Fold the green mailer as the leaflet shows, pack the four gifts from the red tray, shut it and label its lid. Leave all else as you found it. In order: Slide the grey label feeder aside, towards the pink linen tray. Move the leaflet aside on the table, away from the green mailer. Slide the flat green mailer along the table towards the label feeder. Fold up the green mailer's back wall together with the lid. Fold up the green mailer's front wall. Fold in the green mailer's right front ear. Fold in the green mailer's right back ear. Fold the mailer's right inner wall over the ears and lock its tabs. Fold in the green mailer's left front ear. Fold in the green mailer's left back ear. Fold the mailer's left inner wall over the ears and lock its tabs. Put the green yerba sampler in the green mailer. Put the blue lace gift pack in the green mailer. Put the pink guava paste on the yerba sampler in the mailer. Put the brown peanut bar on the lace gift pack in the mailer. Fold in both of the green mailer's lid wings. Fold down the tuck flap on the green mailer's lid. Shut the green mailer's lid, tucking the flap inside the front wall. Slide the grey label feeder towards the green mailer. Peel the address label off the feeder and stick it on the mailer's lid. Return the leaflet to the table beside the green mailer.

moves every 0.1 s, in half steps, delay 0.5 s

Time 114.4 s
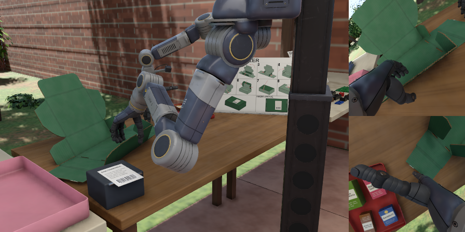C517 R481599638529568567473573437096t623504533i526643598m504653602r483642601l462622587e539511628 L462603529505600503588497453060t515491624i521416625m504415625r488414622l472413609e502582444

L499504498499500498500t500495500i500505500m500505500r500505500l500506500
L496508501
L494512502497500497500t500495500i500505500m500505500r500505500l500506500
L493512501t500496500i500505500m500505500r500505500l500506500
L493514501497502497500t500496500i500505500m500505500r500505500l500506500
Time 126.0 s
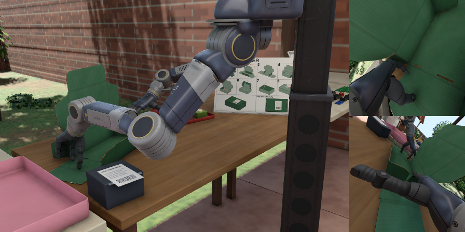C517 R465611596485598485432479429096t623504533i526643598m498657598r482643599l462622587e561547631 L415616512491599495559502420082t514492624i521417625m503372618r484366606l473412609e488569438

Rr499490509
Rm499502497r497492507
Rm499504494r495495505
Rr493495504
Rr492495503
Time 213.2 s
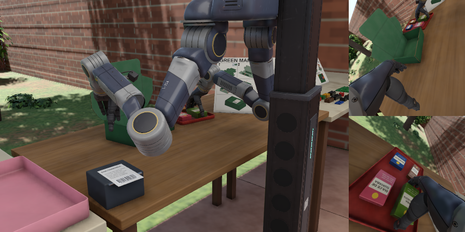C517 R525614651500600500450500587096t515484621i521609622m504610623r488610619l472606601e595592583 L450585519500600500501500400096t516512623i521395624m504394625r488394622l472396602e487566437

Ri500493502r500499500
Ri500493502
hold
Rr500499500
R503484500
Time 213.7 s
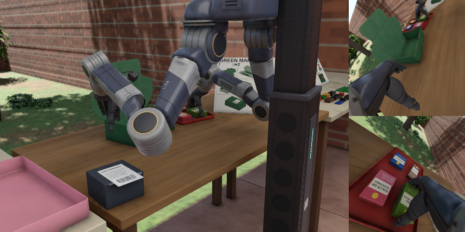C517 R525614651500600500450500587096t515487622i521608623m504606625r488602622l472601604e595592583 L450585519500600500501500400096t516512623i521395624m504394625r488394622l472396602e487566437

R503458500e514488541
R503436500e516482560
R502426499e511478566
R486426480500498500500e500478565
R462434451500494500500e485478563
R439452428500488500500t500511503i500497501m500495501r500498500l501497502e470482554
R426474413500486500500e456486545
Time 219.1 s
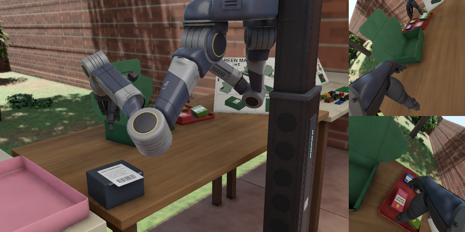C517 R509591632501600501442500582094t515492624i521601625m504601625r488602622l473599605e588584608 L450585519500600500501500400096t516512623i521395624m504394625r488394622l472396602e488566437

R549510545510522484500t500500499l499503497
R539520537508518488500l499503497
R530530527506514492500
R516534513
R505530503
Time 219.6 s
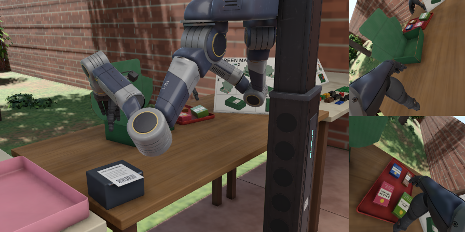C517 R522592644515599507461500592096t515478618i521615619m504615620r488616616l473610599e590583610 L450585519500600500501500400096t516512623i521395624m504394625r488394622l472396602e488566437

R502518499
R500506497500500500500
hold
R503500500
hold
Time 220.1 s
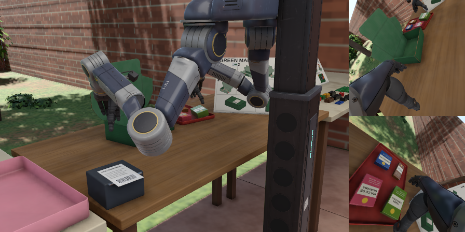C517 R528599651523597509470498595096t515479618i521615618m504615620r488616616l473610598e593585606 L450585519500600500501500400096t516512623i521395624m504394625r488394622l472396602e488566437

hold
hold
hold
hold
hold
hold
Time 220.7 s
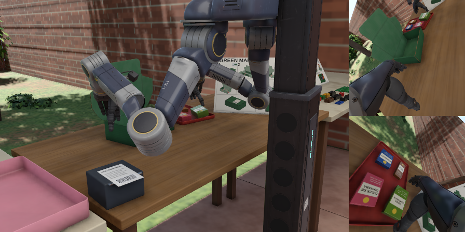C517 R528600650523597509470498595096t515479618i521615618m504615620r488616616l473610598e594585605 L450585519500600500501500400096t516512623i521395624m504394625r488394622l472396602e488566437

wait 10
R502512499t500503502i500499502m500498502r500497502l499501500
R503524500t500503501i501500500m500499500
R503528500t500507503i500497501m500498501r500498501e508506488
R503528500498500501500t500501501i500498501
R503530500t500499500m500499501
R503530500
R502528499
R502524499498498501500
R503516500
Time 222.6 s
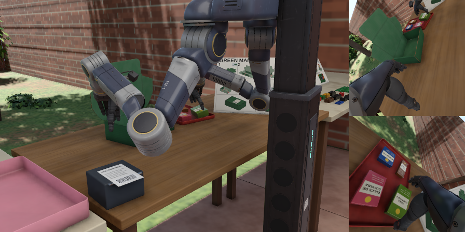C517 R529606651523597509470499596096t515484620i521613620m504613621r488613618l472610598e595587602 L450585519500600500501500400096t516512623i521395624m504394625r488394622l472396602e487566437

R503506500500500500500
hold
hold
hold
hold
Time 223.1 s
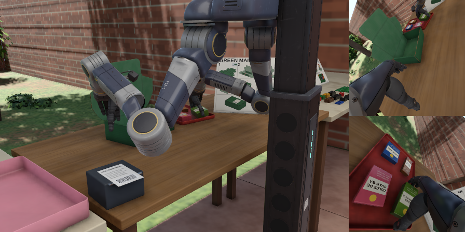C517 R529613651522597508470499595096t515481619i521613621m504613622r488613618l472610598e596589597 L450585519500600500501500400096t516512623i521395624m504394625r488394622l472396602e487566437

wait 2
Rt500503502i500495503m500497502r500497502l500497502
Rt500511505i500488505m500489504r500489504l500491506
Rt500512505i500486504m500488503r500488504l500490506
Rt500511503i500497501m500489502r500489502l501490506
Rt500499499i500503499l501493503
Rt500502501i500494502m500499501r499500500l500496502
Rt500505502i500487503m500498500r500499500
Rt500513504i500489503m500498500r500499500
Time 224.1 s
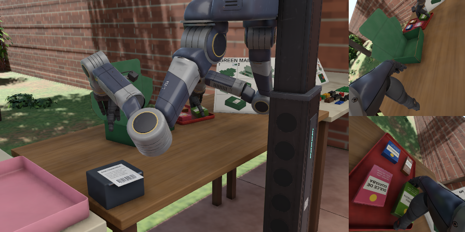C517 R529613651523597508470499595096t515484621i521609623m504609623r488610620l472607600e596589597 L450585519500600500501500400096t516512623i521395624m504394625r488394622l472396602e487566437

Rt500516504i500493502
Rt500514504i500495501r500498500
Ri500493501
Ri500492502m500497500
hold
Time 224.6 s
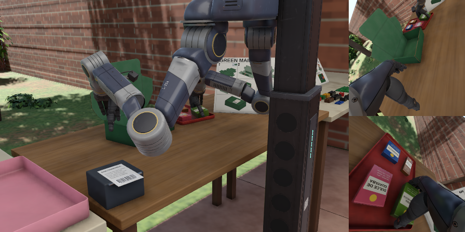C517 R529613651522597508470499595096t515484622i521603625m504601626r487601622l472597606e596589597 L450585519500600500501500400096t516512623i521395624m504394625r488394622l472396602e487566437

hold
hold
hold
hold
hold
hold
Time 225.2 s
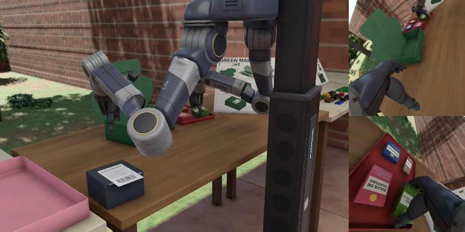C517 R529613651523597508470499595096t515485622i521603625m504601625r487601621l472596606e596589597 L450585519500600500501500400096t516512623i521395624m504394625r488394622l472396602e487566437

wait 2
R503478500
R503456500
R502444499498498504500e499486533
R502440496495494512500i499494501r500497501e505488525
R499444493489484525500
R493452485484474534500
R469460460488464526500
R445468434495458512500
R427478420500462503500e479488534
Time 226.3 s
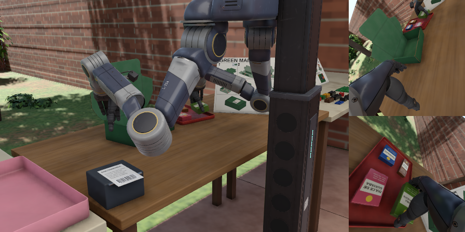C517 R529604651520598507469500595096t515486622i521603624m504601625r487601621l472596606e596586602 L450585519500600500501500400096t516512623i521395624m504394625r488394622l472396602e487566437

R422484414500470500500e466484544
R421488410500476500500e450486543
R423492408500480500500e437486537
R421494410500482500500e427484535
R421494410498486501500t498512503i501494502e420480529
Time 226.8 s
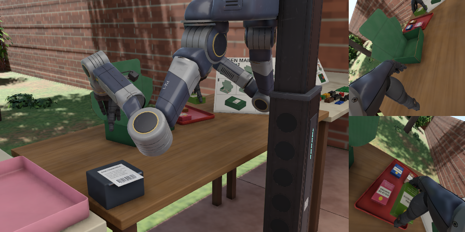C517 R521594642500600500445500583096t515486622i520603624m504601625r487601622l472596606e597587600 L450585519500600500501500400096t516512623i521395624m504394625r488394622l472396602e487566437

R421494410498488501500e412478519
R422496411500490500500e405476512
R421496410500490500500e402474502
R421496410498492501500e403472490
R422498411500494503500e407470479
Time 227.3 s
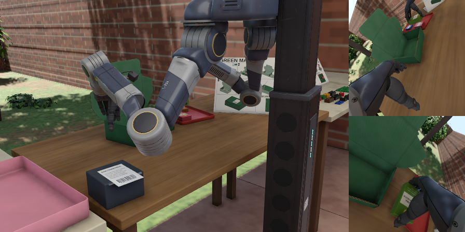C517 R496591615500600501426500567096t515486622i520603624m504601625r487601622l472596606e578581613 L450585519500600500501500400096t516512623i521395624m504394625r488394622l472396602e487566437

R429498416501494502500e414470473
R446498436e437476475
R464498457498498501500e459484480
R475498471498498501500e471490485
R481498474t500512503e477490488
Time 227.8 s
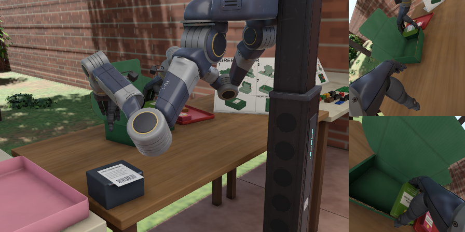C517 R476590593501600500421501562096t514486622i521603624m504601625r487601622l472596606e556575613 L450585519500600500501500400096t516512623i521395624m504394625r488394622l472396602e488566437

R489498483
hold
R501498502
hold
R503498500
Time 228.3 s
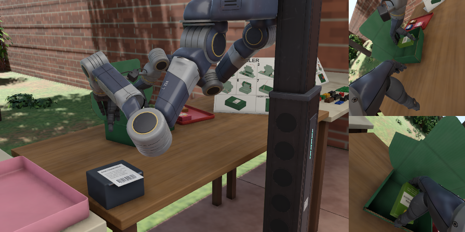C517 R462590577501600500419501559096t514486622i521603624m504601625r487601622l472596606e540569607 L450585519501600500501500400096t516512623i521395624m504394625r488394622l472396602e488566437

hold
hold
hold
hold
hold
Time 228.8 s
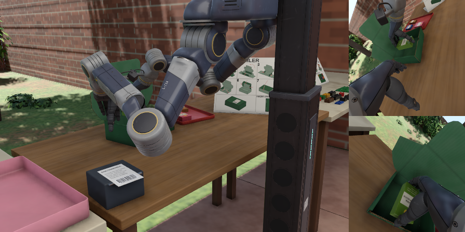C517 R460590575500600500419500559096t514487622i521603624m504601625r487601622l472596606e538568606 L450585519501600500501500400096t516512623i521395624m504394625r488394622l472396602e488566437

hold
hold
Rt501512503i499494502
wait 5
R494526508
R485556513t499511503m501496501
R486578512
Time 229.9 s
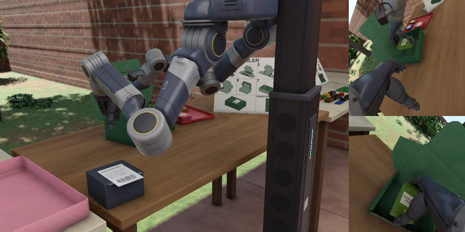C517 R460590575500600500419500559096t516487623i521605624m504601625r487601622l472596606e538568606 L450585519501600500501500400096t516512623i521395624m504394625r488394622l472396602e488566437

R492584506
R498574504e522520495
R501554502e514512498
R503534500
R503520500t498512503m500497500
R503510500
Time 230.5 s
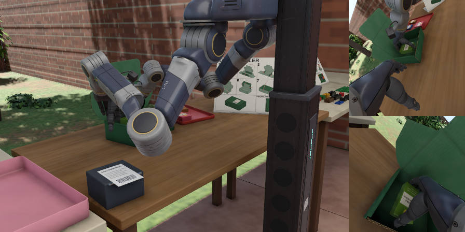C517 R457603577501600500419501559096t515486622i521604624m504601626r487601622l472596606e541572605 L450585519501600500501500400096t516512623i521395624m504394625r488394622l472396602e488566437

hold
hold
hold
hold
hold
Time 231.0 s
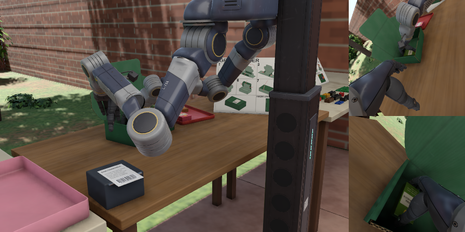C517 R456615577500600500419500559096t515486622i520604624m504601625r487601622l472596606e545575603 L450585519500600500501500400096t516512623i521395624m504394625r488394622l472396602e488566437

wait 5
R501498502500500500500
hold
R503500500
hold
hold
R503498500
hold
hold
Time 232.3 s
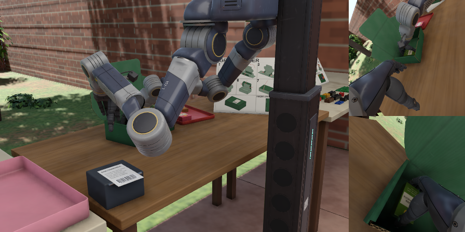C517 R456614577500600500419500559096t514486622i520604624m504601625r487601622l472596606e545575603 L450585519501600500501500400096t516512623i521395624m504394625r488394622l472396602e487566437

hold
Rt500509502i501495501m500498500r501498500
Rt500503501i500499500m500499500r500499500
Rt500499499i500501500m500501500r500501500l500501500
Rt500497498m500502500r500502500l500502499
Rt500497498i500502500m500504500r500503500l500503498
Rt500495497i500504498m500506499r500506500l500504498
Rt500498499i500506497m500507498r500508498l500507496
Rt501501501i500505497l500510494
Ri500505497
Ri501505496
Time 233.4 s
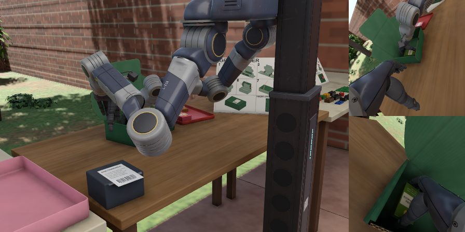C517 R456614577500600500419500559096t514484621i521606624m504603625r487603622l472597606e545575603 L450585519501600500501500400096t516512623i521395624m504394625r488394622l472396602e488566437

R503492500i501504497m500501500
R503464500i500500499
R506432500500498500500l499504498
R510402497
R523392502i500499501l499504498e474468519
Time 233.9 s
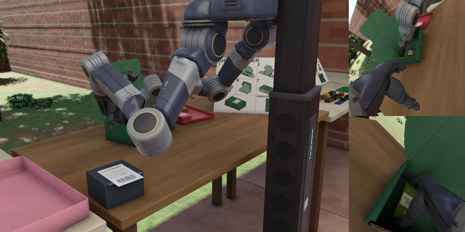C517 R456614577500600500419500559096t515483621i521609623m504610623r487610620l473603603e545575603 L450585519501600500501500400096t516512623i521395624m504394625r488394622l472396602e488566437

R546422529500502500500
R567460561500504500500
R578484586499504498500
R577494600499506498500e589524535
R576500603500506500500e593522529
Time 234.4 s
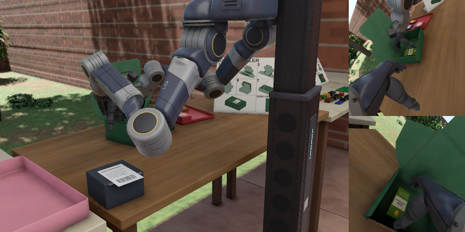C517 R458598577500600500419499558096t515483621i521610621m504611623r487611620l473607600e542572605 L450585519501600500501500400096t516512623i521395624m504394625r488394622l472396602e488566437

R575500601500506500500e592522516
R575500601500508500500e588520505
R574498603502508499500e582516498
R574498603502508499500e576512494
R572500604500512500500e569508492
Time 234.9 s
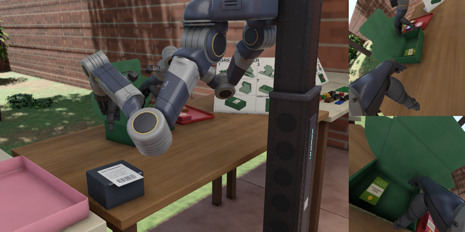C517 R478590600499600500421500562096t515483621i521610622m504611623r487611620l473607601e561576615 L450585519500600500501500400096t516512623i521395624m504394625r488394622l472396602e488566437

R565500605500514500500
R546502608500516500500
R503508610502516499500
R461514609502516499500
R437520605500516500500e451456554
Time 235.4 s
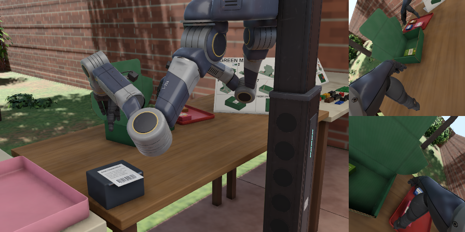C517 R496589625500600500426500567096t515483621i521610622m504611623r487611620l473607601e580580614 L450585519500600500501500400096t516512623i521395624m504394625r488394622l472396602e488566437

R432526594500516500500e448458547
R450536565503512500500e458476522
R470542536
R486530514503502503500
R495512504501502502500
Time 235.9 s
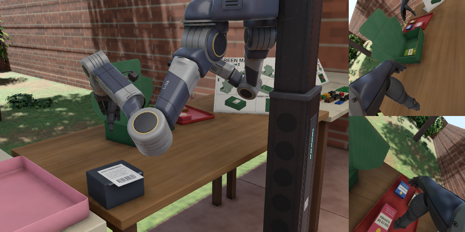C517 R496593658500600499437501578096t515483621i521610622m504611623r487611620l473607601e582575621 L450585519500600500501500400096t516512623i521395624m504394625r488394622l472396602e487566437

hold
hold
hold
hold
hold
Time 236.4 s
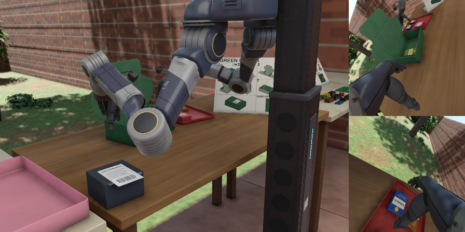C517 R488601668500600500442500581096t515483621i521610622m504611623r487611620l473607601e576572624 L450585519500600500501500400096t516512623i521395624m504394625r488394622l472396602e488566437

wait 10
R502502499t500501501i500498501m500498501r500499500l499501499
R502518499t500506503i500494503m500494502r500495502l499494503
R502536499
R502544499t500507502i500495502m500495501
R502544499i500496501m500495500r500495501
R502542499i500497501r500496500
R502540499m500498500
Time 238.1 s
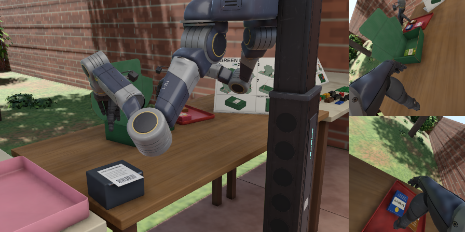C517 R488601668500600500442500582096t515483621i521609622m504610624r487610620l472606601e576572623 L450585519500600500501500400096t516512623i521395624m504394625r488394622l472396602e488566437

R502524499t500501500
R502508499
hold
hold
R502500499
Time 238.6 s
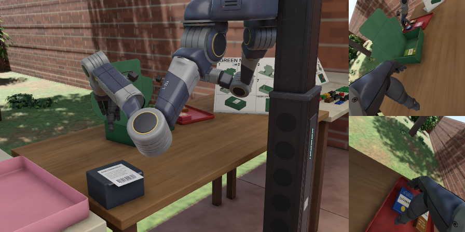C517 R488613668500600500442500582095t515491624i521602625m504601625r487602622l473598606e576576620 L450585519500600500501500400096t516512623i521395624m504394625r488394622l472396602e488566437

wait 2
Rt500508501i500497500m500495500r500495500l500494503
Rt500514501i500490500m500488500r500488500l500488504
Rt500514500i500490499m500488500r500488500l500488503
Rt499511500i500491499m500487500r500488500l500495501
Rt499499500i500490500m500490501r500499500l499501499
Rt499504500i500500501m500500501r500499500l499507498
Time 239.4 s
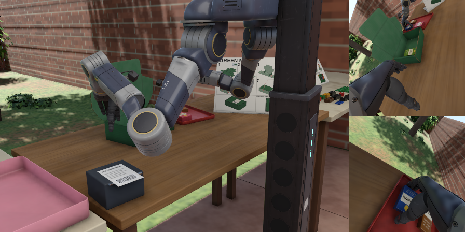C517 R488615668500600500442500582094t515492624i521601626m504601625r487602621l473598606e577576619 L450585519500600500501500400096t516512623i521395624m504394625r488394622l472396602e488566437

Rt500511500i500500501m500501500r500499500
Rt501515500i500501500l500506498
Ri500498500
Ri500495500m500497500l500502499
Rl499502499
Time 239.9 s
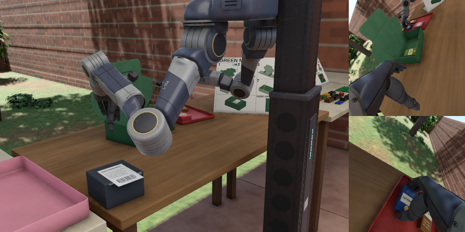C517 R488615668500600500442500582072t515501624i521588626m504588626r487590621l473583611e577576619 L450585519500600500501500400096t516512623i521395624m504394625r488394622l472396602e488566437

Rt499510500
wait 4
R503496500
R503476500e502490512
R502454499e500484518
R502446499
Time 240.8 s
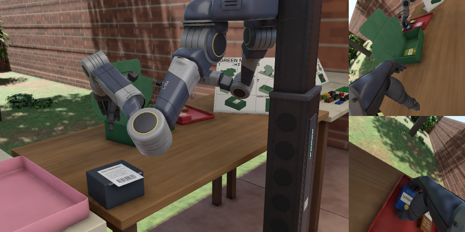C517 R488615668500600500442500582070t516505624i521591626m504591625r487591621l473585610e577576619 L450585519500600500501500400096t516512623i521395624m504394625r488394622l472396602e488566437

R503440497
R511428488500498500500
R524422472500494500500
R548440442500492500500e533508493
R563464413498488501500e549526472
R565478398498484501500e550538457
